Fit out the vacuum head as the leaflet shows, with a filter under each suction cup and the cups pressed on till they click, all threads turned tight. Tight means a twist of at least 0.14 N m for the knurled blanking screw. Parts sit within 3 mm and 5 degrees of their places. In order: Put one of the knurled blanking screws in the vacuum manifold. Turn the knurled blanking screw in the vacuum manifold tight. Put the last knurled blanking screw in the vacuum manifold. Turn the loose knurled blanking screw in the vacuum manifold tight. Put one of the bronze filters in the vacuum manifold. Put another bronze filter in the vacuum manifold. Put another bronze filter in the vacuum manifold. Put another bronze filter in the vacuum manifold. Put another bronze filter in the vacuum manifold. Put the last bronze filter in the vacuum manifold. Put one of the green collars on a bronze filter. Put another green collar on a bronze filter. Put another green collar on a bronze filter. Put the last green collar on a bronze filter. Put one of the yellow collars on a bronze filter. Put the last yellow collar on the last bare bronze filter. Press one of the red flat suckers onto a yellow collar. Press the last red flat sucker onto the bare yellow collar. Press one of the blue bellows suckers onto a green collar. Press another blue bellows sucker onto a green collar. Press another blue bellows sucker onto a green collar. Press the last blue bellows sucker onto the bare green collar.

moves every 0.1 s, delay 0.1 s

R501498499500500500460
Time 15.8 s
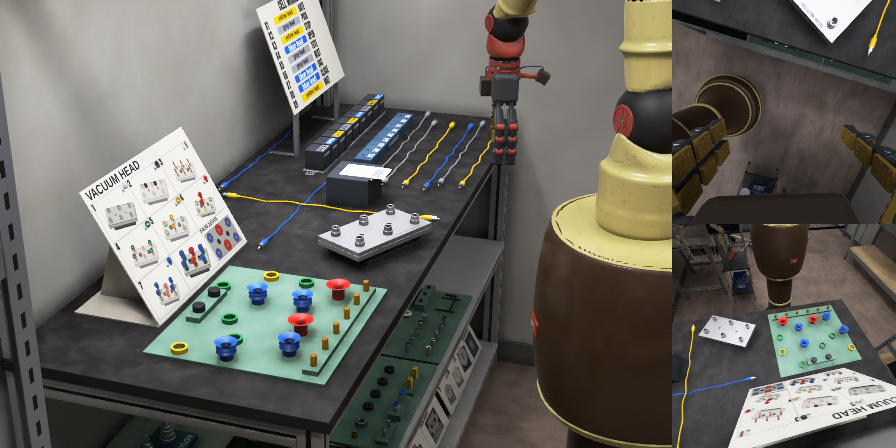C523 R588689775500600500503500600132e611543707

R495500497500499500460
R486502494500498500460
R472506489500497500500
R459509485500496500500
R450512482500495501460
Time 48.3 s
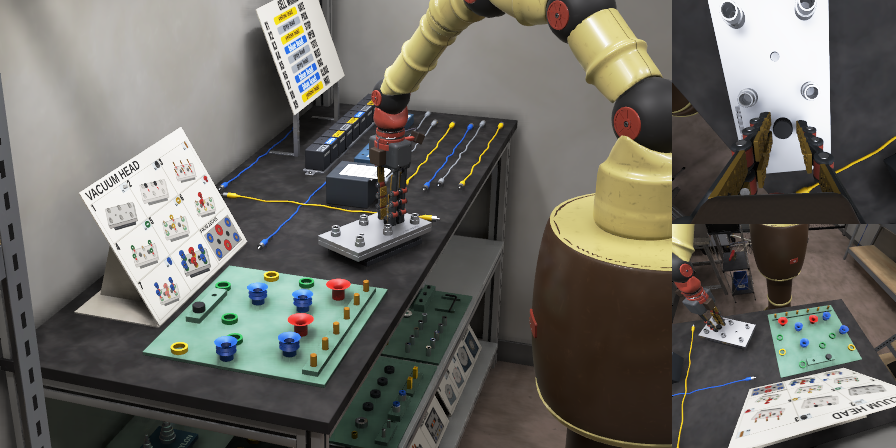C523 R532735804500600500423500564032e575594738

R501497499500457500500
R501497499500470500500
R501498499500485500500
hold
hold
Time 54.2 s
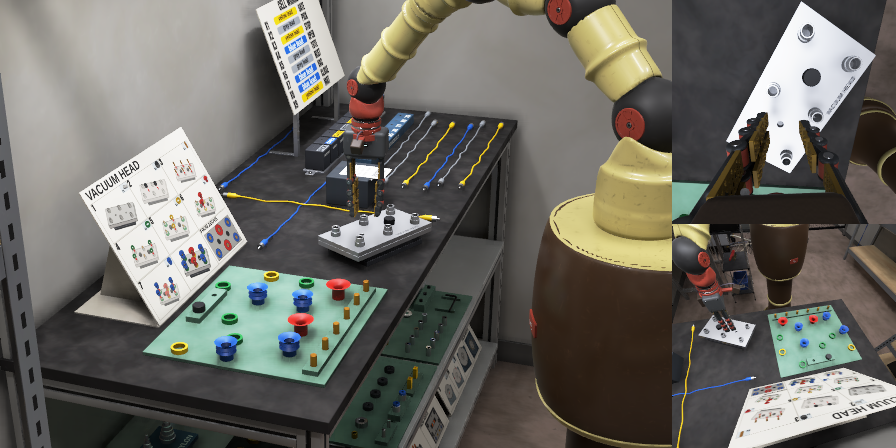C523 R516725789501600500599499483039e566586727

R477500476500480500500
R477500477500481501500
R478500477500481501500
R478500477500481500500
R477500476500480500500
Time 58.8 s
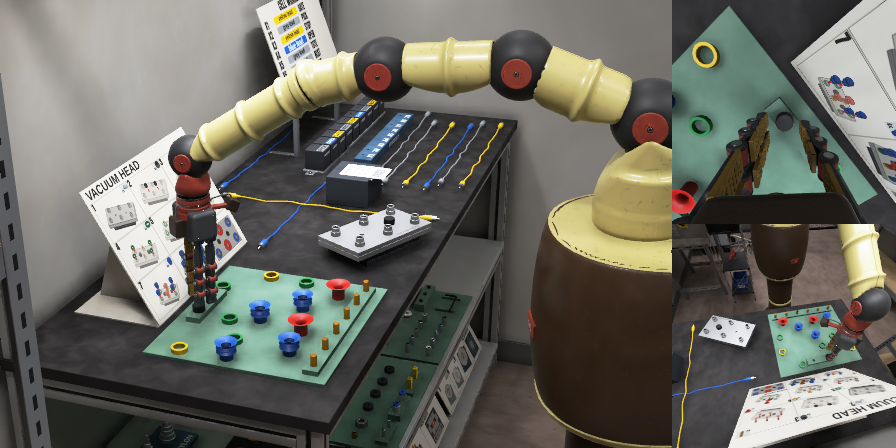C523 R435736713500600501445500583039e525618685

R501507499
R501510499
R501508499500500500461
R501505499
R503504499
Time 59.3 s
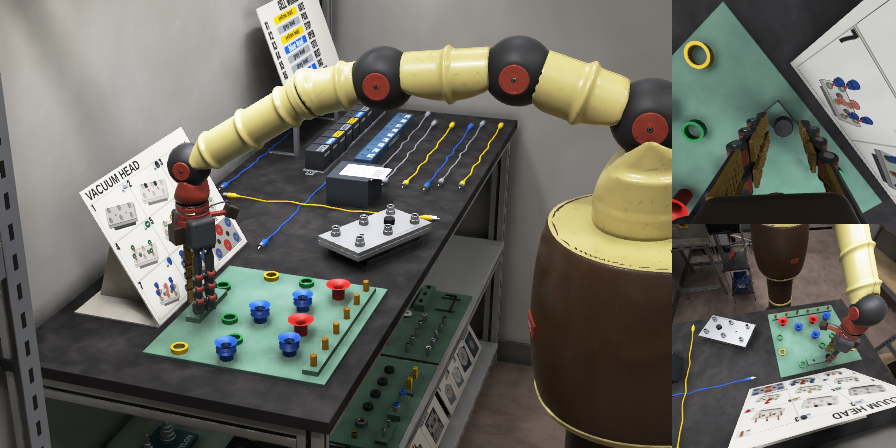C523 R434741713501600500445500583039e524623686

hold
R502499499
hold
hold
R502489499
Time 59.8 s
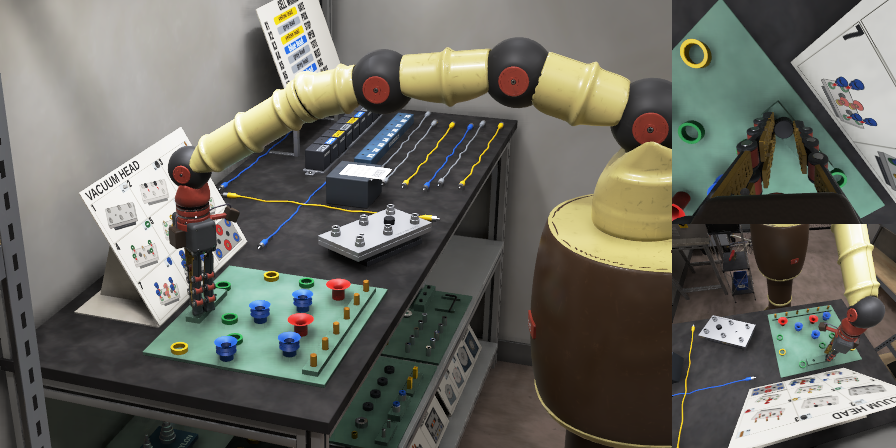C523 R434742714500600501445500583023e524623686

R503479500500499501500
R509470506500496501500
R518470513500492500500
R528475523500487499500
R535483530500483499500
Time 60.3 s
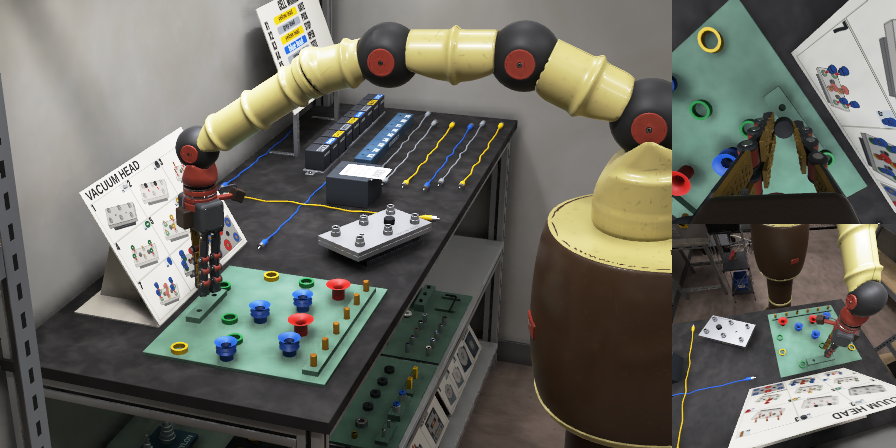C523 R440730719499600501436499577023e528608688

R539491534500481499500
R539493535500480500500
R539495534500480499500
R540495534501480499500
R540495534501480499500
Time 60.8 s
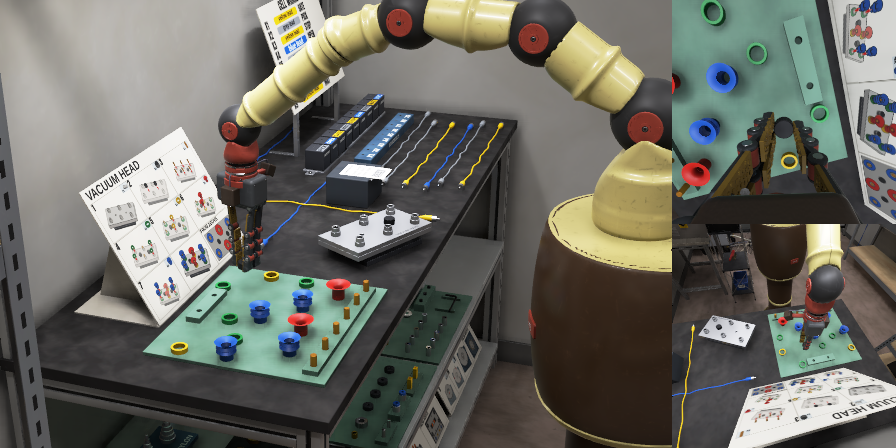C523 R458728735500600500415500553023e536598697

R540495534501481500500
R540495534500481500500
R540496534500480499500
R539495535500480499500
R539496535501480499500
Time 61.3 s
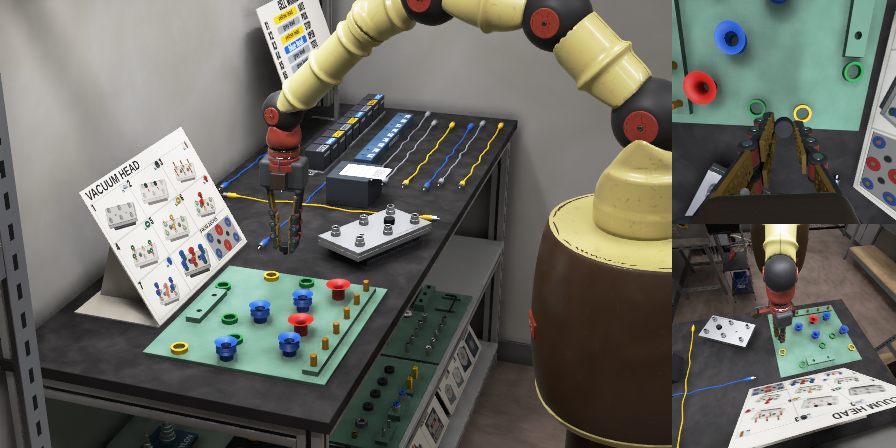C523 R479726755500600500402500517023e547589709

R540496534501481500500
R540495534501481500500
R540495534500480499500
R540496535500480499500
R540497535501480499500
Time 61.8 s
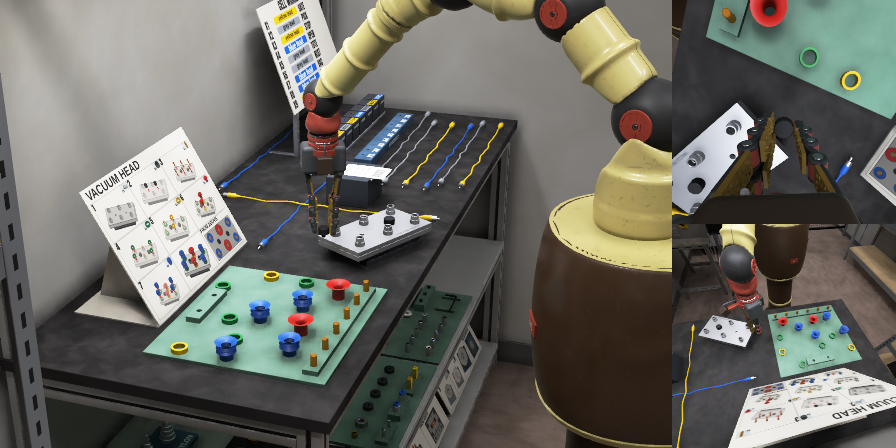C523 R499725773500600500402500482023e558586719

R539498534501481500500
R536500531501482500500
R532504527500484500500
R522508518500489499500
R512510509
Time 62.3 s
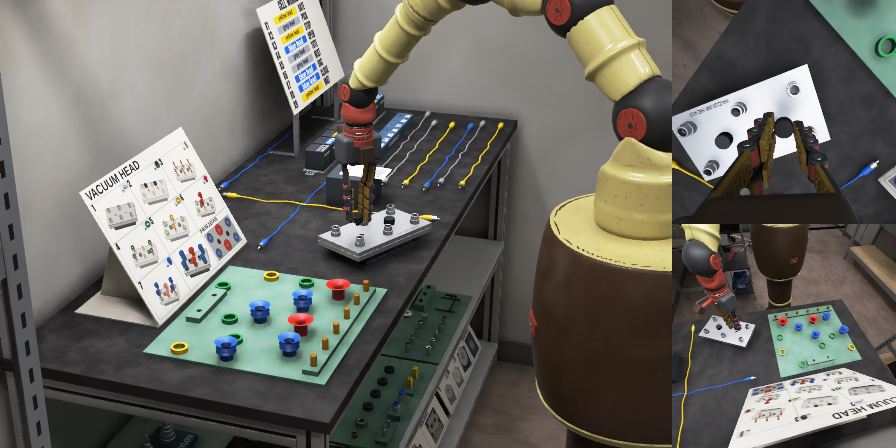C523 R516727788500600499411500455023e566587728

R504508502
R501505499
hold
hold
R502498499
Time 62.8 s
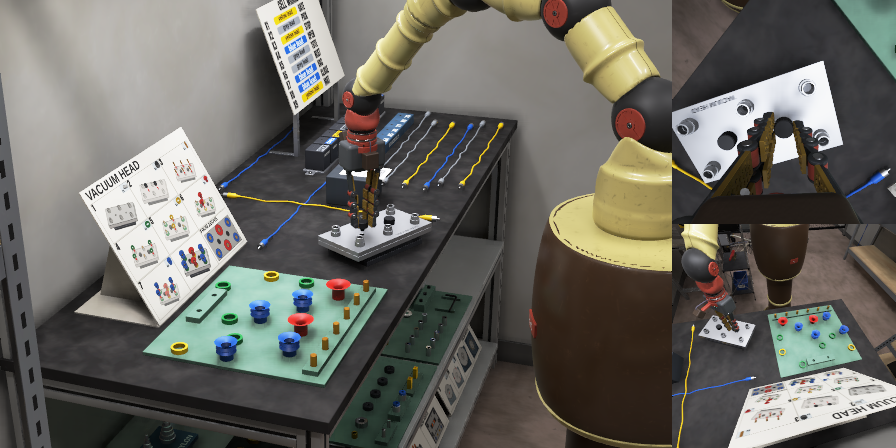C523 R517731789501600500411501454023e566589729

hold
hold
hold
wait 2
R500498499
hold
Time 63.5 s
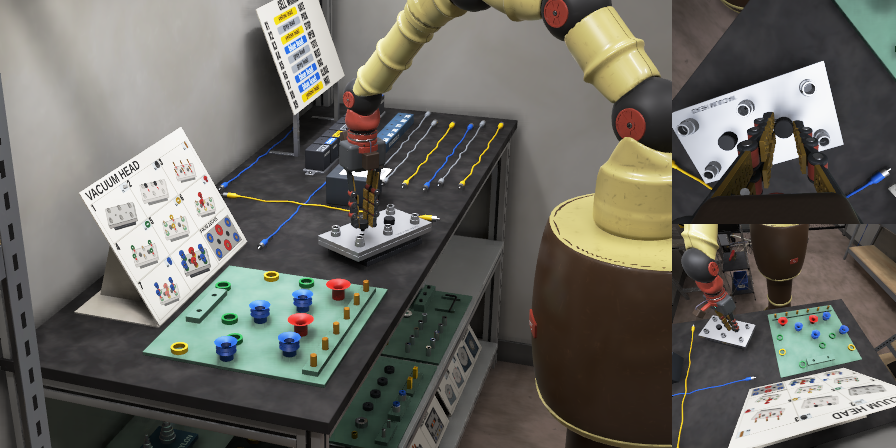C523 R517731789501600500411501454023e566589729

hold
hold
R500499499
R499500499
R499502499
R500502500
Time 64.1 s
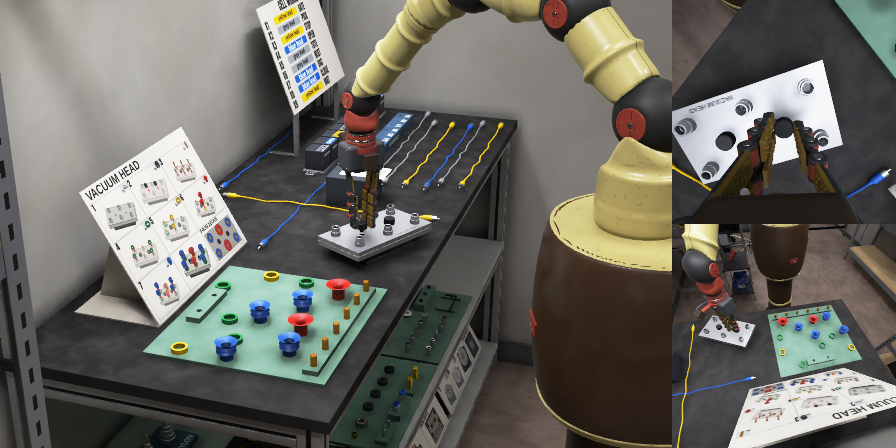C523 R516732789501600500411501454023e566591730

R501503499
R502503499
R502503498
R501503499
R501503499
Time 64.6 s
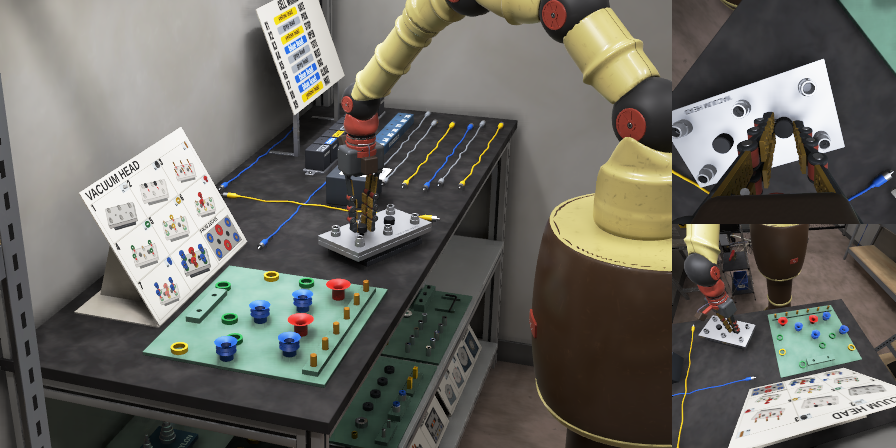C523 R516734789501600500411501455023e565592730

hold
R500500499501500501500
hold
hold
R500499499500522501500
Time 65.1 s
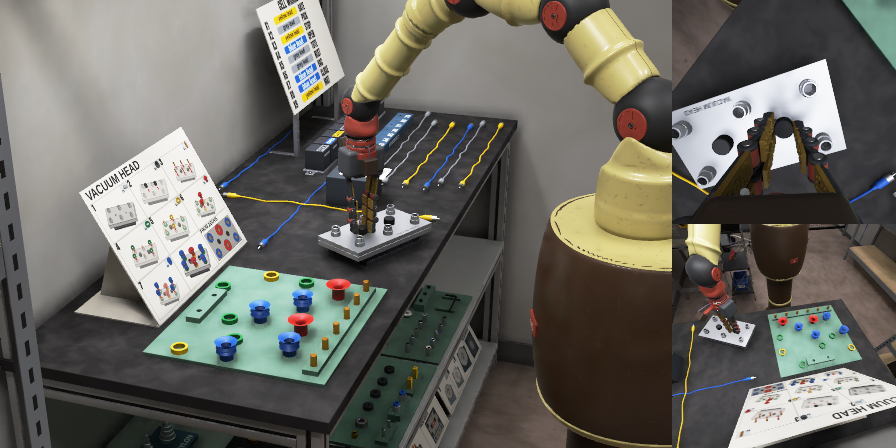C523 R516734789501600500411501454023e565593730

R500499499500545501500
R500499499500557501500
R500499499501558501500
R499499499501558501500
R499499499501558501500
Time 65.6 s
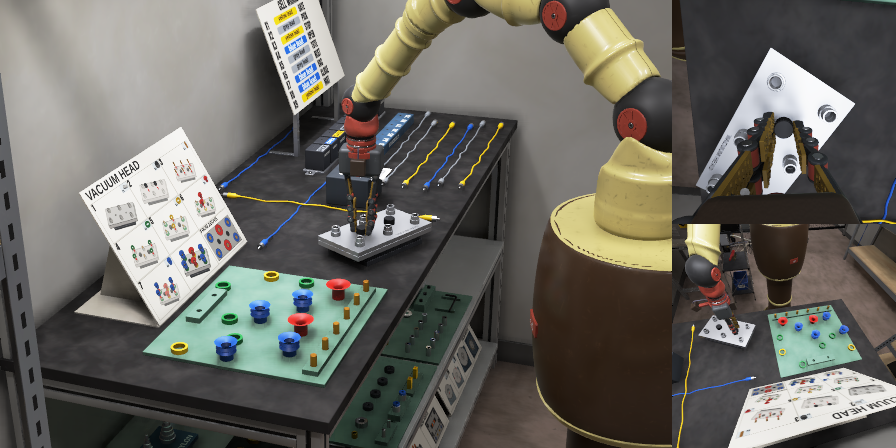C523 R517734789501600500409501541023e565593730

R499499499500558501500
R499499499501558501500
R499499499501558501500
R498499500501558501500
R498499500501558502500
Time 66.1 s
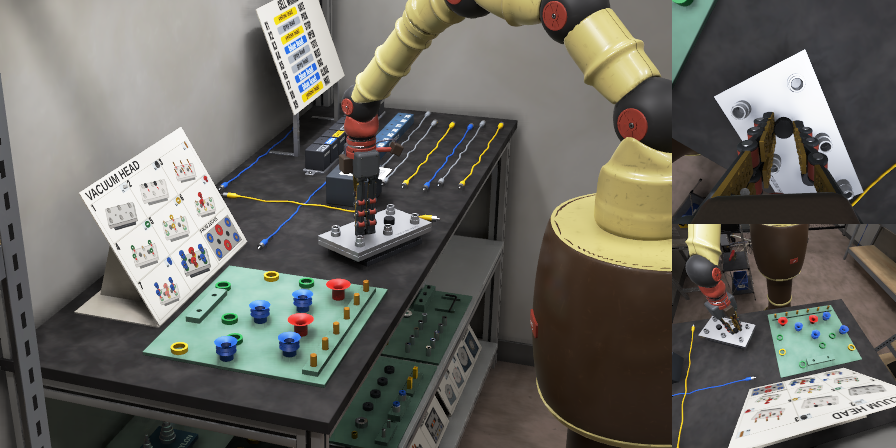C523 R517734789502600500486500599023e565593730

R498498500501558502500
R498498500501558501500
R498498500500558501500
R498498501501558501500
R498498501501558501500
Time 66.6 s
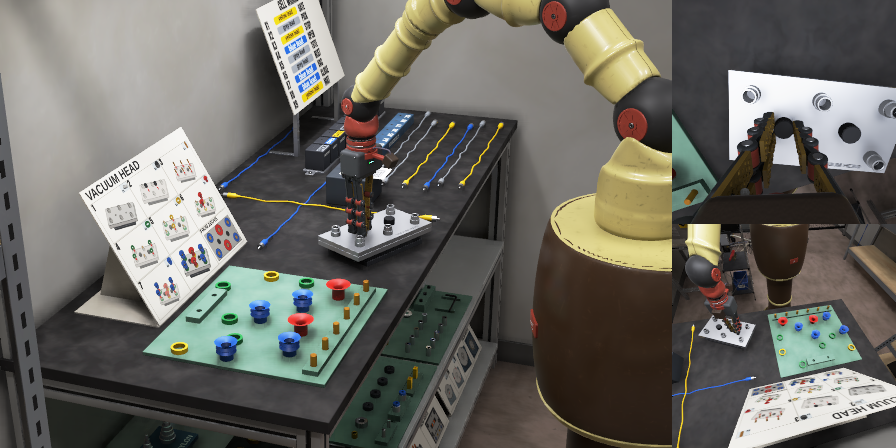C523 R517734789502600499577499564023e565593730

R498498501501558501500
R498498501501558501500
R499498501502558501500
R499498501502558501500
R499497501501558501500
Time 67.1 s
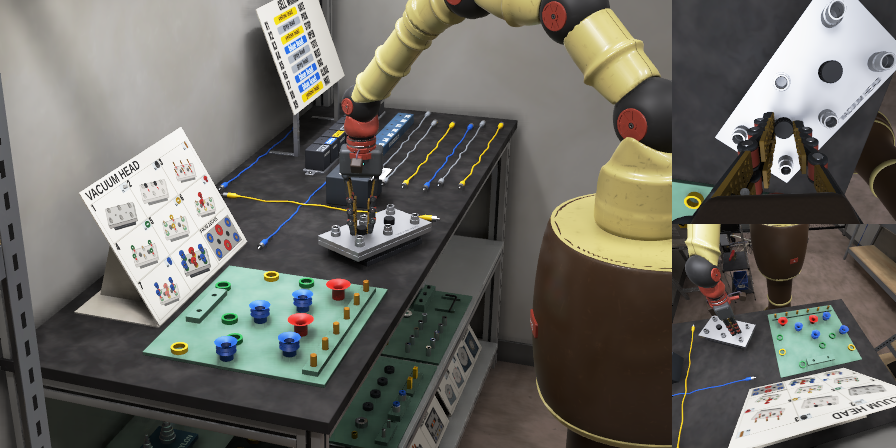C523 R516735789501600499595499469023e565593730

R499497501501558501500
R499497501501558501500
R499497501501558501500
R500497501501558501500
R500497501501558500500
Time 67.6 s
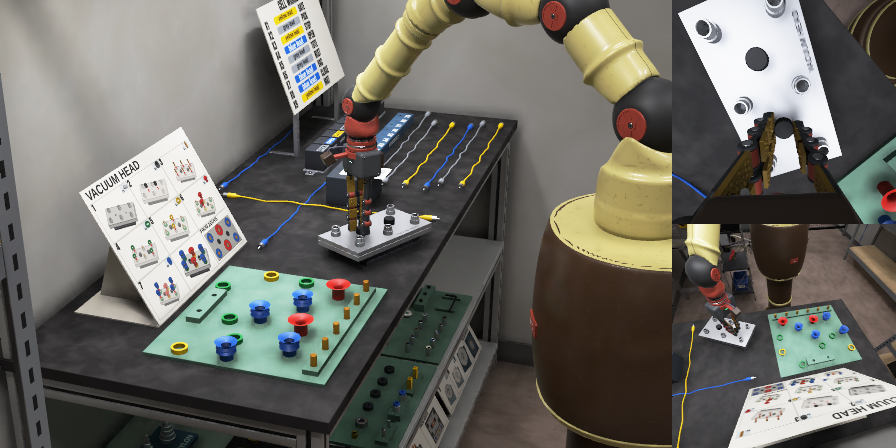C523 R516735789500600499524499403023e565593730

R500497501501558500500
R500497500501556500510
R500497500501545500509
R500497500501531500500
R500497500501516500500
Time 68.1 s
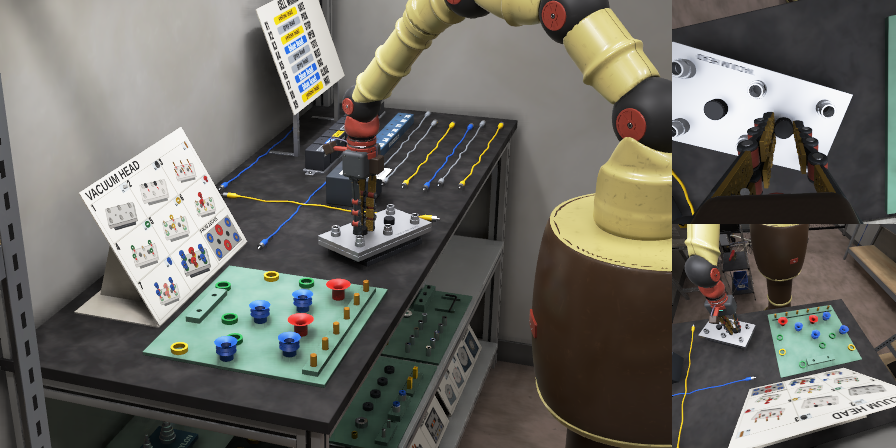C523 R516735789500600499444500417025e565593730

R501497500501506500500
hold
hold
hold
hold
hold
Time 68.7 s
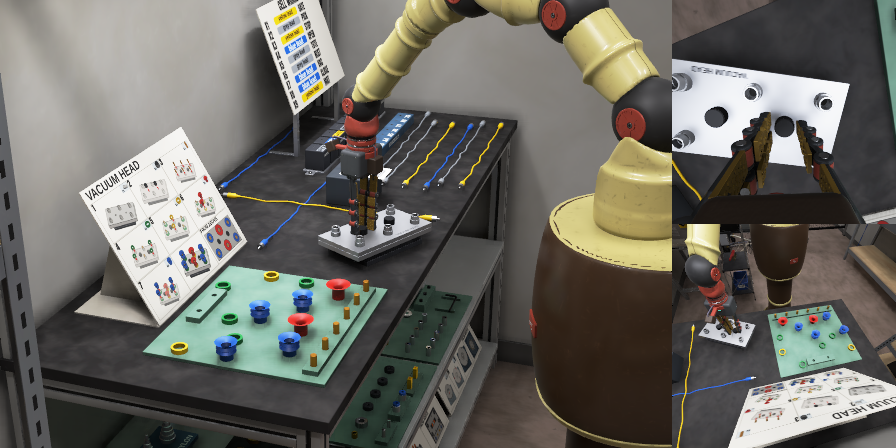C523 R516734789500600500440500420032e565592730

hold
R501498498500478500500
R501498498500456500500
R501498499500444500500
R501498499500443500500
R501498499500442500500
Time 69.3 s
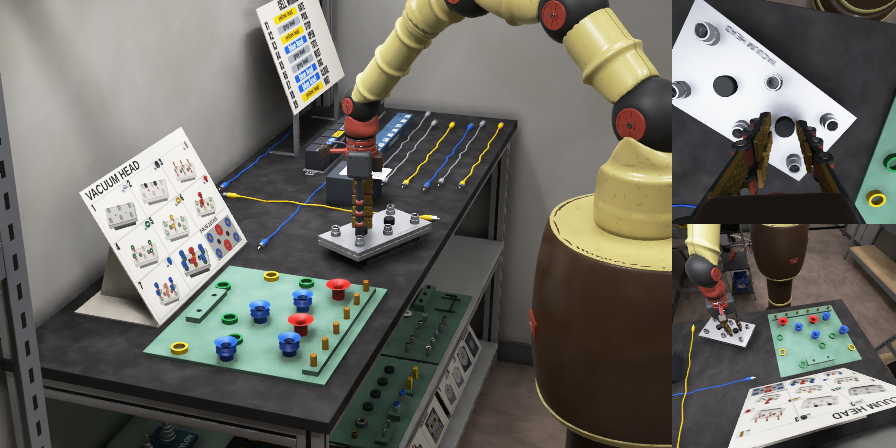C523 R516734789500600500495500400032e565592730

R501498499500443500500
R501498499500443500500
R501498499500443500500
R501498499500443500500
R501498499500443500500
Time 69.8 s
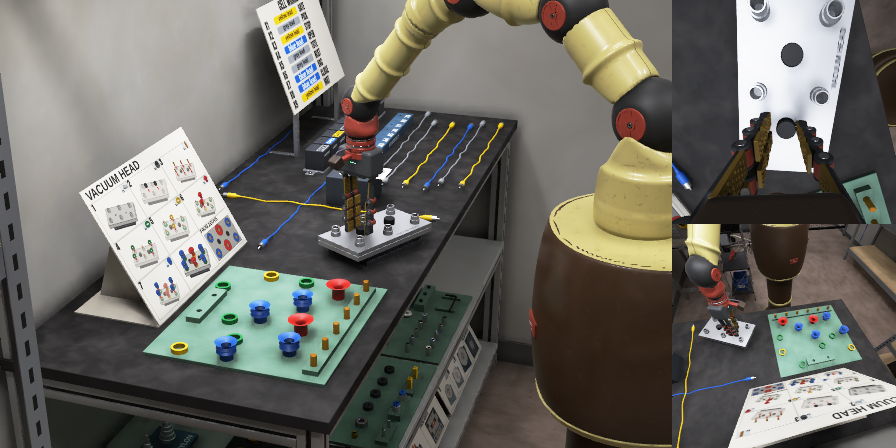C523 R516734789501600500587500451032e565592730

R501498499500443500500
R502498499500443500500
R502498499500443500500
R501498499500443500500
R501497499500443500500
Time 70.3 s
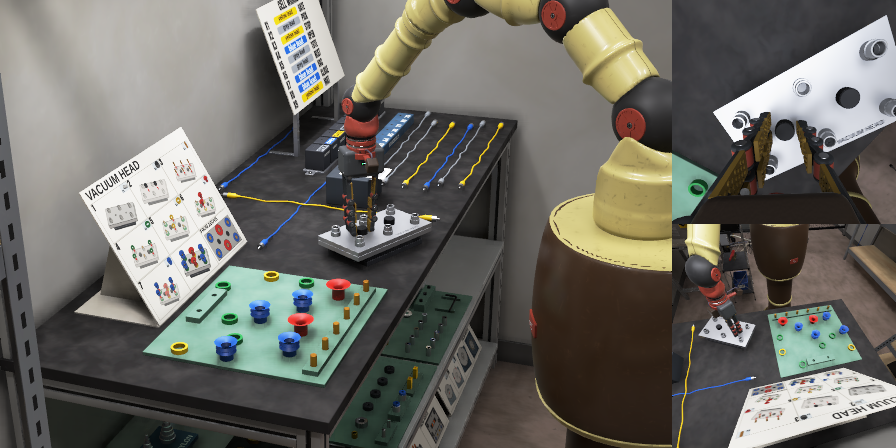C523 R516734789500600500588500548032e565592730

R501498498500443500500
R501498498500443500500
R501498499500442500500
R501497500500442500500
R501498499501443500500
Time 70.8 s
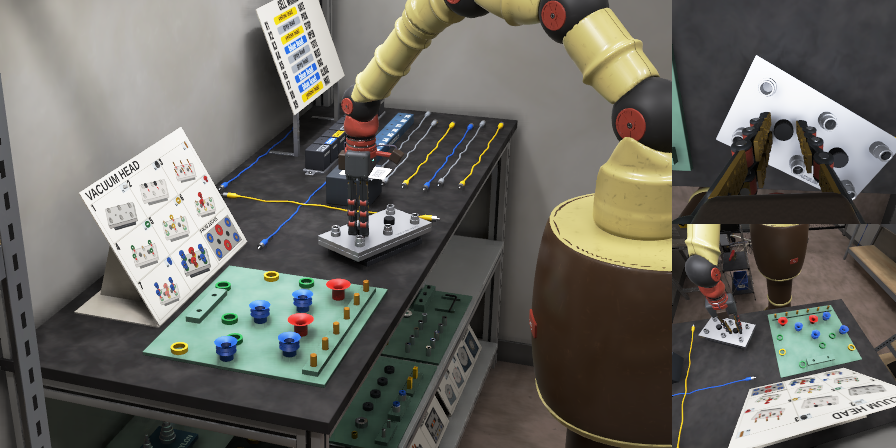C523 R516734789501600500515500599032e565592730

R501498498501443500500
R501498498500443500500
R501498499500443500500
R501498500500445500468
R501498499500456500500
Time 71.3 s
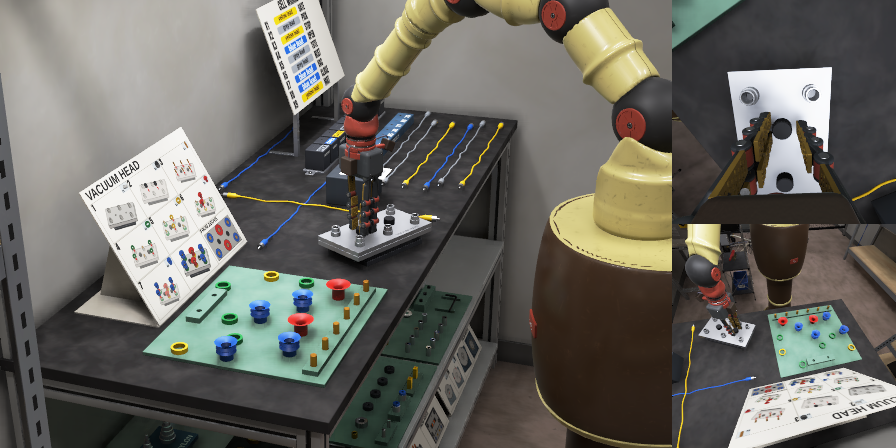C523 R516734789501600500419500559032e565592730

R501498499500470500500
R501498498500484500500
hold
hold
hold
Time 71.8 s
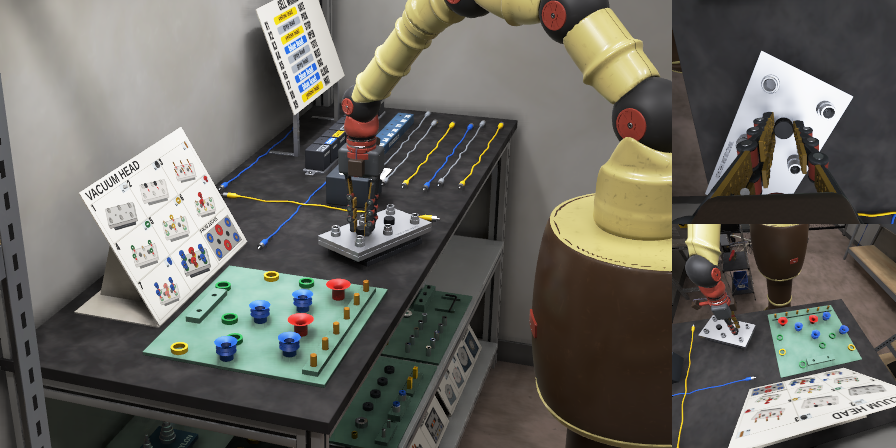C523 R516734789501600500406501533024e565592730

hold
hold
R499497500501523501500
R499497500501545501500
R499497500501557501500
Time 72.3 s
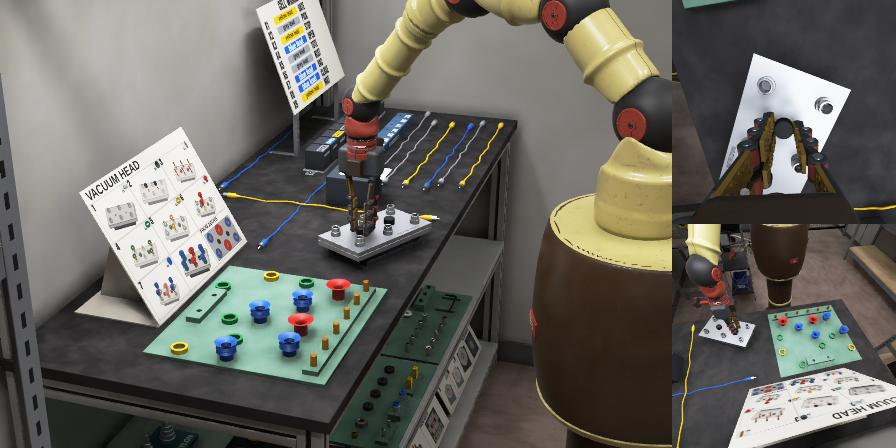C523 R516734789501600500419501559023e565592730

R499497500501558501500
R499497500500559501500
R499497500501559501500
R499497500501558501500
R499497500501558501500
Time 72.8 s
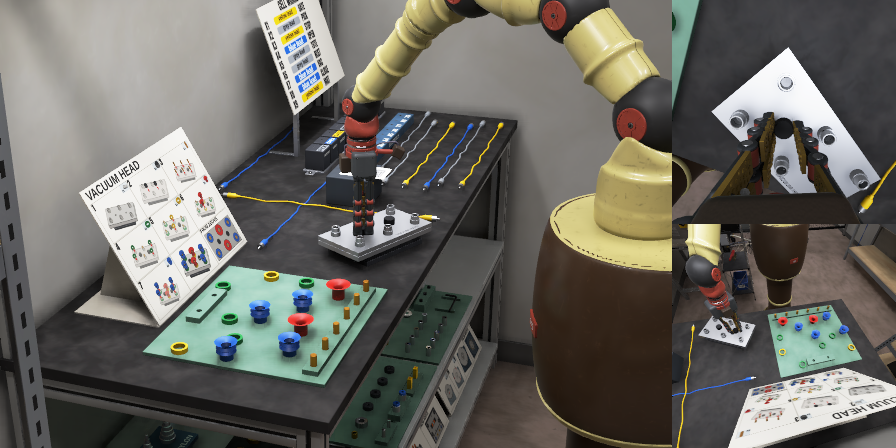C523 R517735789501600500506500600023e565593730

R499497500501559501500
R499497500501559501500
R499497500501558501500
R499497500501558500500
R499497500501559500500
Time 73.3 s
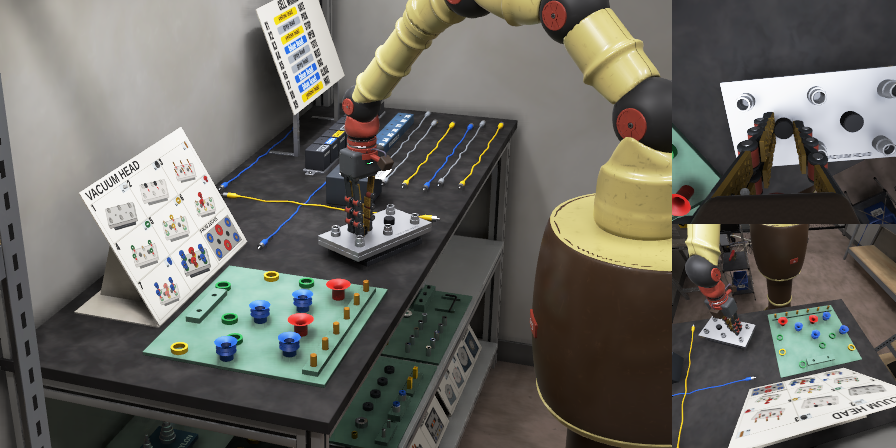C523 R517735789501600499583500556023e565593730

R499497500501559500500
R499497500501558501500
R499497501501558501500
R499497501501559500500
R499497501501559500500
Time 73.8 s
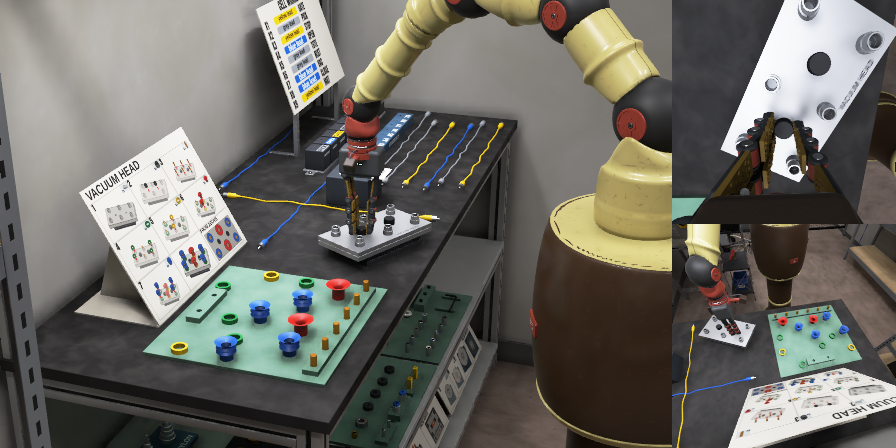C523 R516735789501600499592499460023e565593730

R499497501501558500500
R499497501501558501500
R499497501501559501500
R499497501501559500500
R499497501501558500500
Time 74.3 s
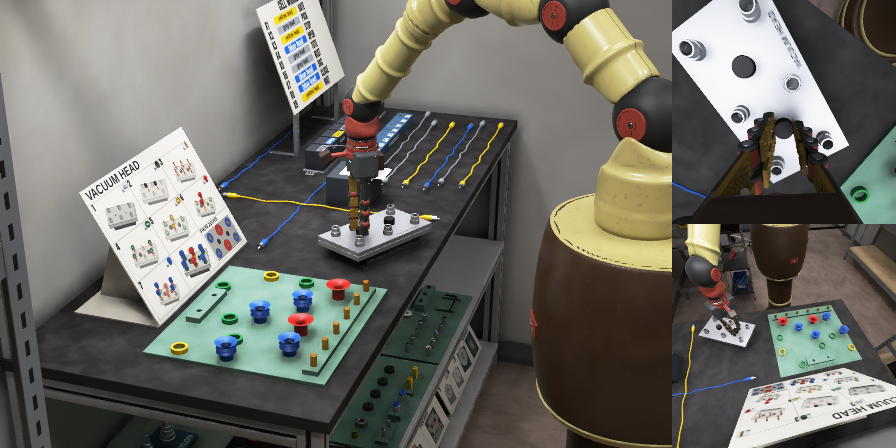C523 R516735789501600499504499400023e565593730

R499497500501556501510
R499497500501546501509
R499497500501532500500
R500497500501517500500
hold
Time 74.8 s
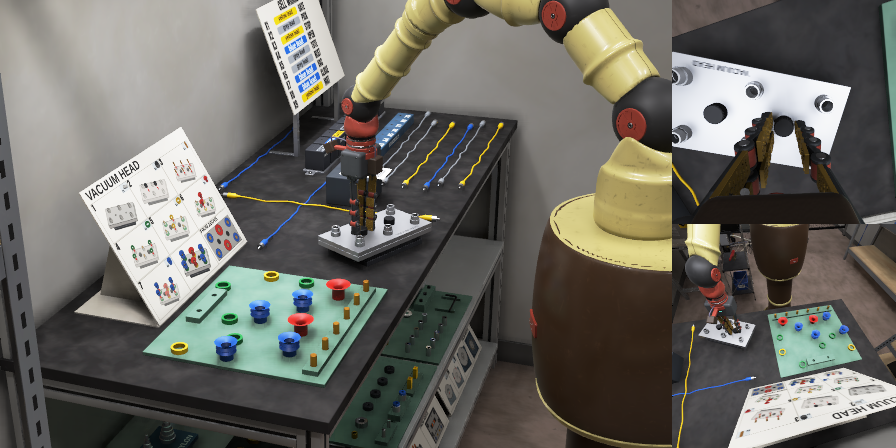C523 R516735789501600500441500419032e565593730

R502498499
hold
hold
hold
hold
R501498499500478500500
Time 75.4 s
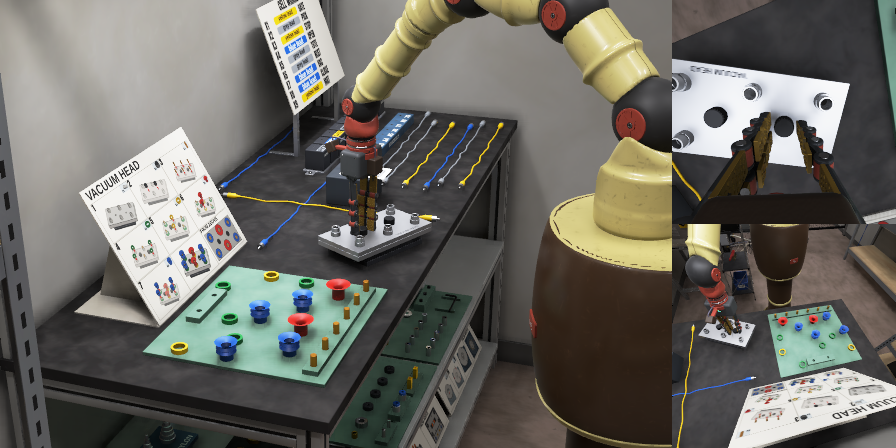C523 R516735789500600500440500420032e565592730

R501498499500455500500
R501498499500444500500
R501498498500443500500
R501498498500443500500
R501498499500443500500
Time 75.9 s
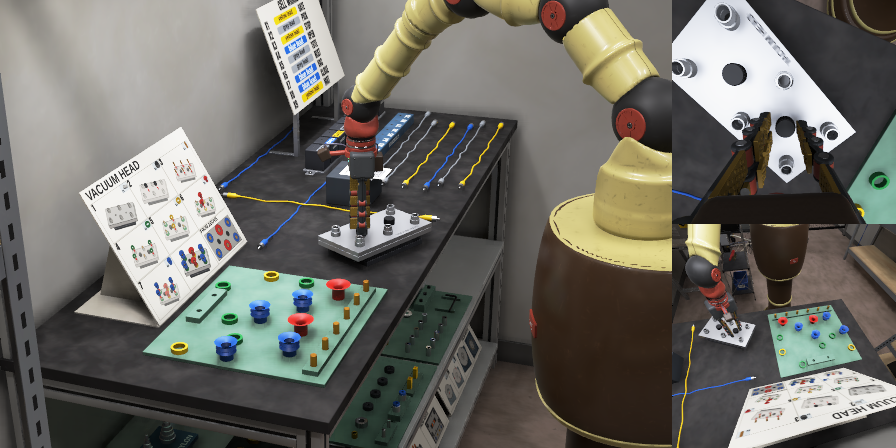C523 R516735789500600500525500403032e565593730

R501498499500443500500
R502498499500443500500
R502498499500443500500
R501497499500443500500
R501497499500443500500
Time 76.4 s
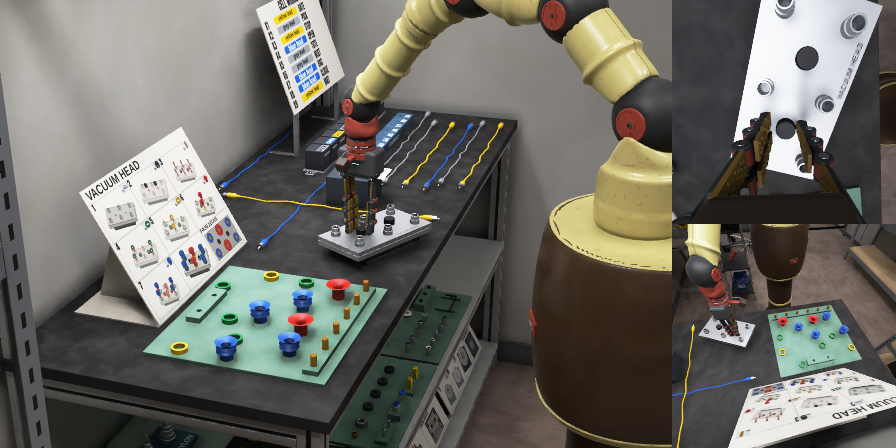C523 R516735789500600500595500470032e565593730

R501498499500443500500
R501498499500443500500
R501498499500443500500
R501498499500442500500
R501498499500442500500
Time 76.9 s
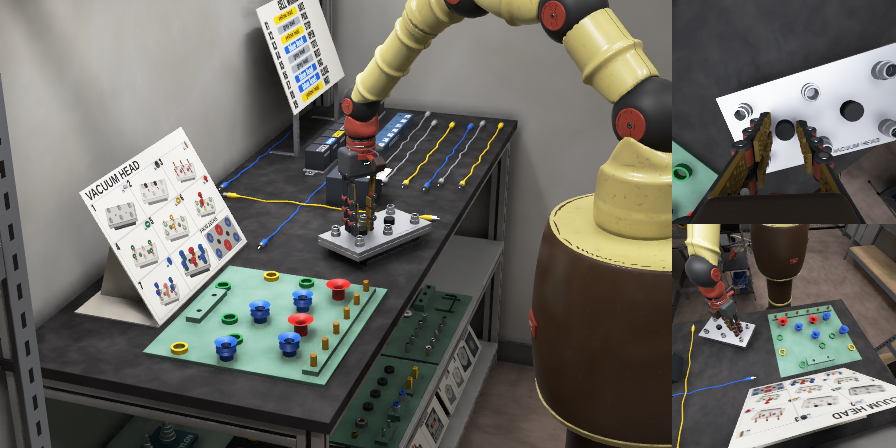C523 R516735789500600500576500565032e565593730

R501498499500443500500
R501498499501443500500
R502498498501443500500
R501498498500443500500
R501498499500443500500
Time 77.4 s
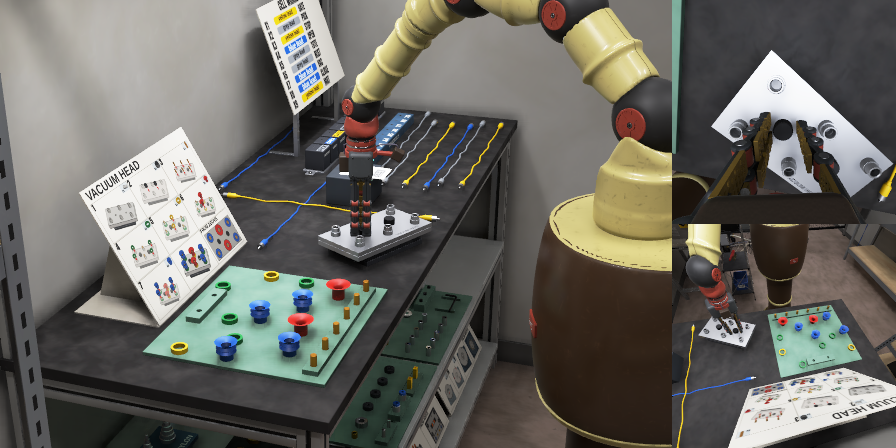C523 R516735789501600500486500599032e565592730

R501498500500443500500
R501498499500443500500
R501498499500445500468
R501498498500456500500
R501498499501469500500
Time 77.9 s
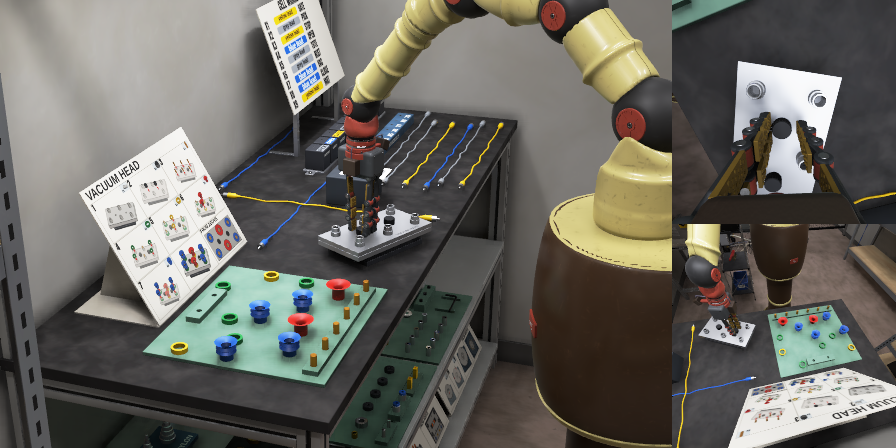C523 R516735789501600500411501546031e565593730

R501498499501484500500
hold
hold
R499497500500523501500
R499497500500545501500
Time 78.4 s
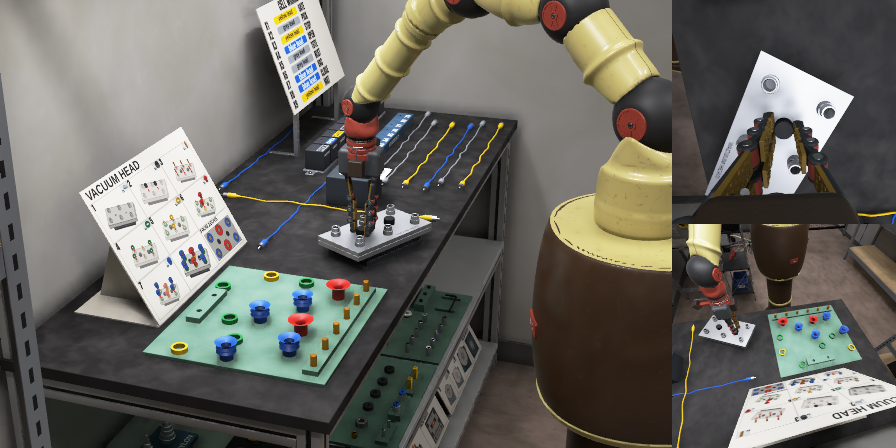C523 R516735789501600500409501542023e565593730

R499497500500557501500
R499497500501558501500
R499497500501559501500
R499497500501559501500
R499497500500558501500
